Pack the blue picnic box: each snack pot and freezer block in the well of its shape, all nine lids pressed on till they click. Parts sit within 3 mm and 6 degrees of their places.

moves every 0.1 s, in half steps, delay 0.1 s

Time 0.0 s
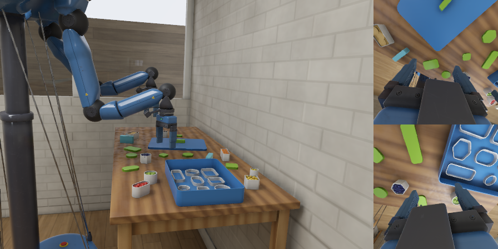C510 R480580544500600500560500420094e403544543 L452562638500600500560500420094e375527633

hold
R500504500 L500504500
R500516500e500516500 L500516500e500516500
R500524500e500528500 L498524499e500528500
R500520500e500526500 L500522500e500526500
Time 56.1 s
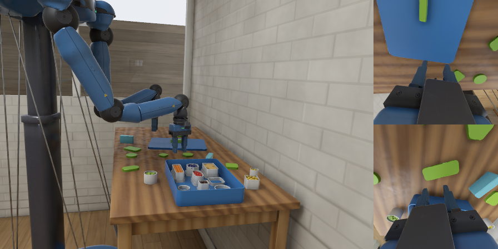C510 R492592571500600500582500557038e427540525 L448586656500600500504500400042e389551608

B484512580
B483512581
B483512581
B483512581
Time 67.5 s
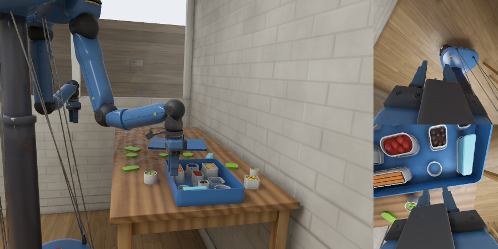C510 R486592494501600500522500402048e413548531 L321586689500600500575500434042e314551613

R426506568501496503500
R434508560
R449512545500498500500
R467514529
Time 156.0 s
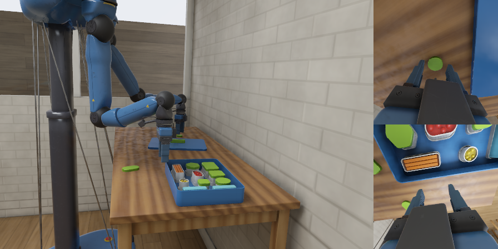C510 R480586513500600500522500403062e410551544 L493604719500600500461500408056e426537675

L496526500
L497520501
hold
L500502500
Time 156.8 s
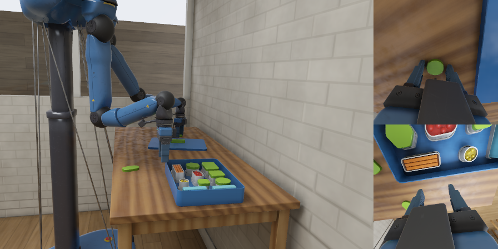C510 R480586513500600500522500403062e410551544 L492609719500600500461500408042e426537675

L500500500500500500490
L500500500500500500490
L500500500500500500490
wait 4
L502472496500502500500
L504444486500504500500
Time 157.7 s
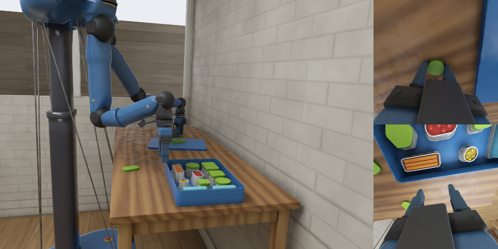C510 R480586513500600500522500403062e410551544 L492609719500600500461500408041e426537675

R498500499 L510432463500512500500
L516432439499520502500
L523446418499526502500
L530468404499530502500
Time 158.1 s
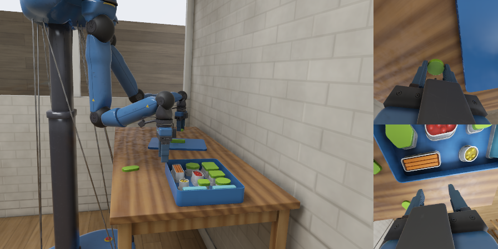C510 R480586513500600500522500403062e410551544 L495594709500600501451501413041e425539669

L531486396499534502500
L531494396498534499500
L531498396498534499500
L531500396498534499500
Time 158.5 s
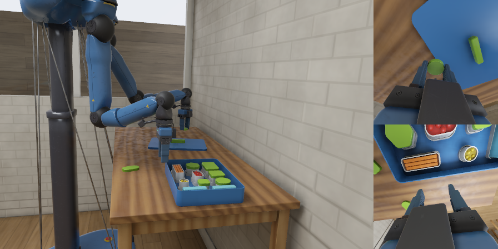C510 R480586513500600500522500403062e410551544 L502591687500600500431500428041e427540661

L530500393500534500500
L530500393500534500500
L531498396498534499500
L533498396498534499500
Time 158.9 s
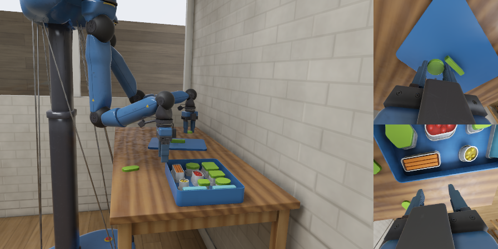C510 R480586513500600500522500403062e410551544 L509591663500600501414500448041e431539653

L531500396498534499500
L530500397498534499500
L527500405500532500500
L525498419500526500500
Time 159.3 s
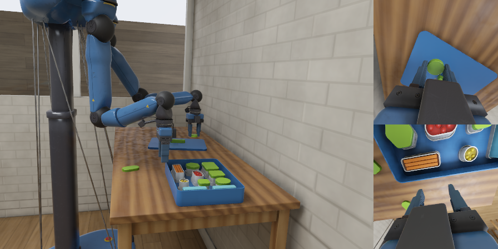C510 R480586513500600500522500403062e410551544 L516592641500600500404500472041e438534645

L518498440498518499500
L512498459498514499500
L504500480
hold
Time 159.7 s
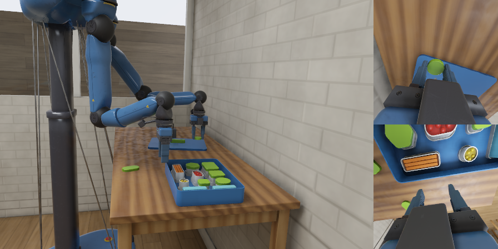C510 R480586513500600500522500403062e410551544 L520591629500600500401500486041e441532640

hold
B500499499
B499496493
L500498500 B497489481
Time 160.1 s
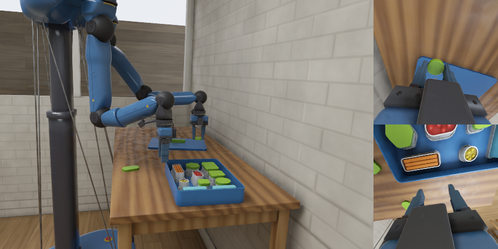C510 R480586513500600500522500402062e409551543 L520591628500600500401500486041e441532639

B495480468
B494472456
B492466445
B490461436
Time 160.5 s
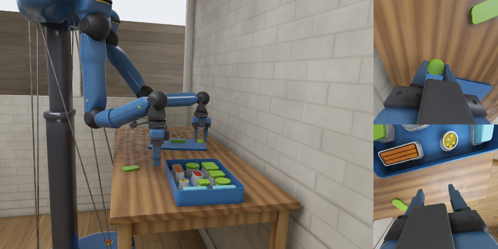C510 R470586493500600500511500401062e403551528 L523591603500600499400500497041e447532619

B488458431
B488457428
B488456426
B488457428
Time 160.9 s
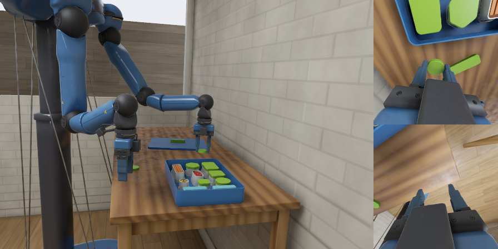C510 R445587455500600500490500401062e386551504 L521591551500600500402500518041e449532584

B489459433
B490463439
B492469447
B494476458
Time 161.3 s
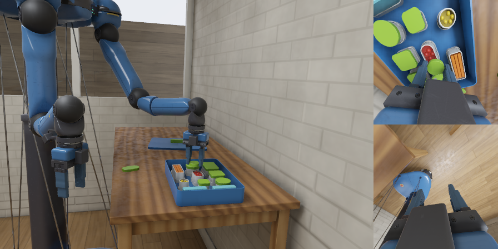C510 R415587426500600501470501405062e368551487 L508591506500600501407500537041e445532554

B496483471
B498490485
hold
hold
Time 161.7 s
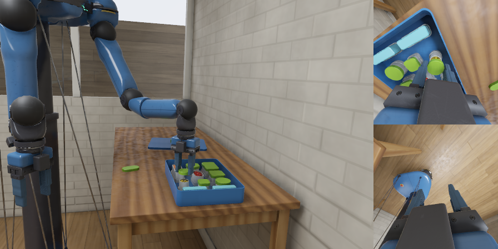C510 R402587418500600500463501407062e363551483 L501591490500600500410500544041e443532545

hold
hold
hold
hold
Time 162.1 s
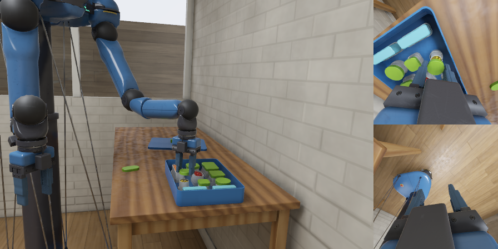C510 R403586418500600500463500407062e363551483 L502591491500600500410500544041e443532545

L499506502
L500512504
L502512505
L502508501
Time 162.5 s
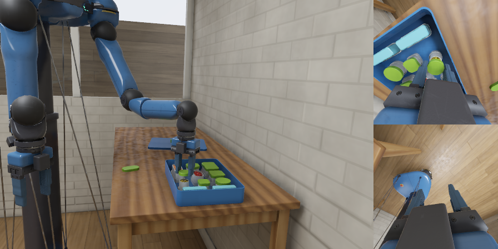C510 R403586418500600500463500407062e363551483 L501593491500600500410500544041e443532545

L500504500
L498502499
hold
hold
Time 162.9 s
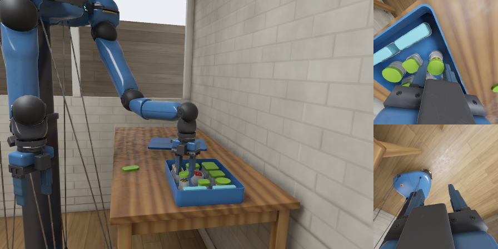C510 R403586418500600500463500407062e363551483 L502594491500600500410500544041e443532546

hold
L498514499
L498528499501500498500
L498528499
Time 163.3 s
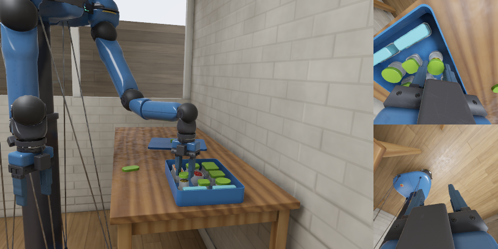C510 R403586418500600500463500407062e363551483 L501596491500600500410500544041e443532545

L500522500
L500520500
L500518500
L499518502
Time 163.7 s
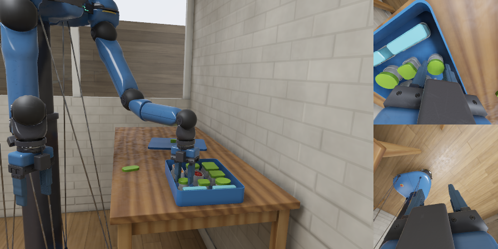C510 R403586418500600500463500407062e363551483 L501600491501600500410500544041e443531545

hold
hold
hold
L499508502
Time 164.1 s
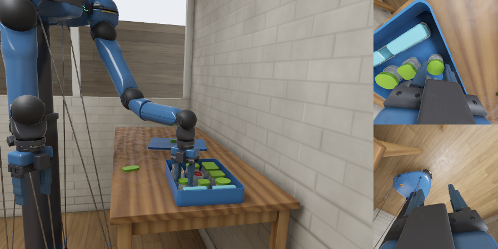C510 R403586418500600500463500407062e363551483 L501601491501600500410500544041e444531545

L499502502500500500510
L499500502500500500507
hold
hold
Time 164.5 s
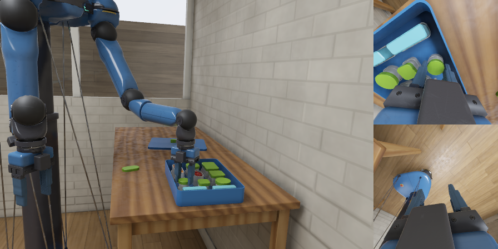C510 R403586418500600500463500407062e363551483 L501600491501600500410500544041e443532545

hold
hold
L500494500
L497474501
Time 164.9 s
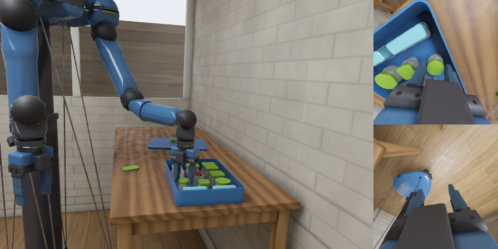C510 R403586418500600500463500407062e363551483 L501600491501600500410500544048e443532545

L490454509500504500509
L463460534500510500500
L434480560500518500500
L417494573500522500500
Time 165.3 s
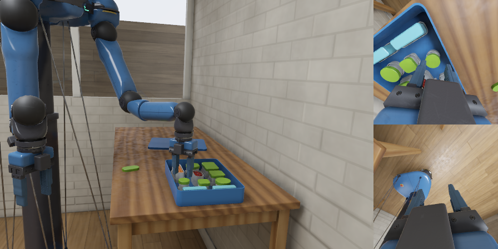C510 R403586418500600500463500407062e363551483 L496593496501600500413501549052e435539553

L416498576499522502500
L416502576501522503500
L416502574502522501500
L416502574502522501500
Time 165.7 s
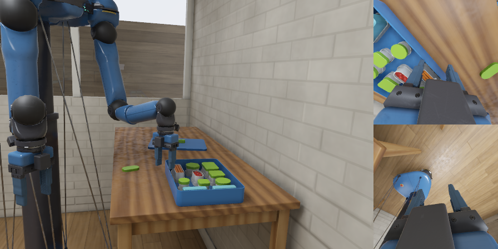C510 R403586418500600500463500407062e363551483 L477592512501600499422501563057e418548568

L418502575502522501500
L416502574502522501500
L416504574501522503500
L419510573501520503500
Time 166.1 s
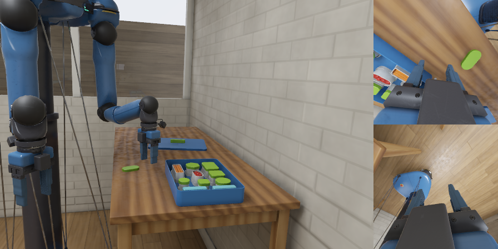C510 R403586418500600500463500407062e363551483 L459593528501600500434501575057e401551585

L426518568500520500500
L437530557500518500500
L452540544500512500500
L471538526500508500500
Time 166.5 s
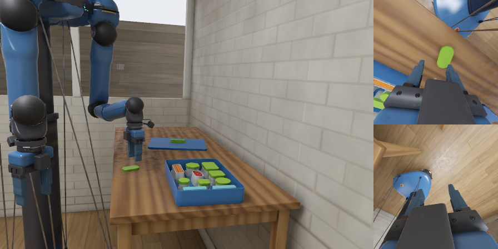C510 R403586418500600500463500407062e363551483 L444598542501600500445501583057e387548599

L486532511
L497520503
L500508500
L500502500
